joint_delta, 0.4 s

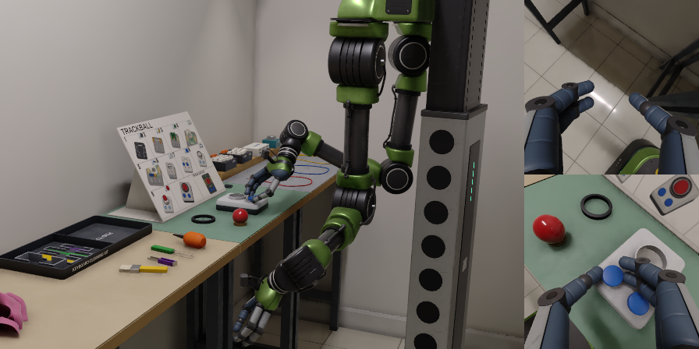R joints -27 -3 120 46 -96 55, 445 81 856, 51 49 -71, 80 -56 20, 21, tips 0 -19 146, 12 18 146, -12 20 147. L joints 92 -11 96 49 -101 28, 211 553 659, 44 37 -82, 64 -77 0, 44, tips 0 31 145, 12 -30 147, -12 -30 146. Torso joints 540. Base. Camera -529 1839 1379, 46 -86 -22, -88 -48 2

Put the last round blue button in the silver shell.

R500500497500502499504t500497500i500503500m500502500 L500500500500500500501t500500500i500500500m500500500 B500500500
